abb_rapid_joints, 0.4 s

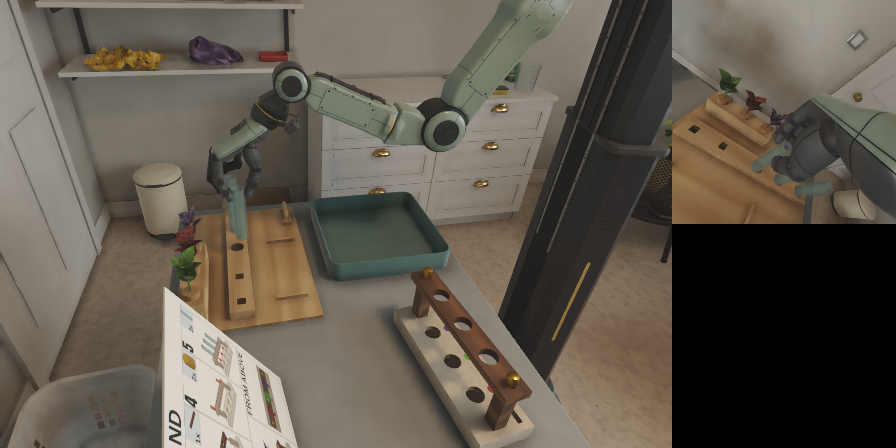R joints -13 25 88 3 -75 -4, 717 173 199, 1 0 -100, 95 30 1, 20, tips 19 34 148, 31 73 150, 8 74 150, -13 49 71. Torso joints 767. Base. Camera 459 975 671, 4 -83 -56, -100 -7 3
MoveAbsJ [-12.7,24.9,88.2,2.7,-75.4,-4.5], vmax, fine, tool0;
g_MoveTo 20.1;
Set_thumb [19.3,34.5,148.0];
Set_index [31.3,72.9,149.9];
Set_middle [7.8,74.3,149.7];
Set_ring [-13.4,49.2,71.4];
Set_torso [766.6];
Set_base [0.0,0.0,0.0];

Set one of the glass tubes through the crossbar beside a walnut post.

MoveAbsJ [-20.9,19.6,102.8,-2.1,-85.5,2.4], vmax, fine, tool0;
g_MoveTo 5.3;
Set_thumb [22.5,59.7,139.4];
Set_index [28.7,59.9,145.6];
Set_middle [7.5,61.3,144.5];
Set_ring [-13.4,49.8,68.9];
Set_base [-0.1,0.0,0.0];
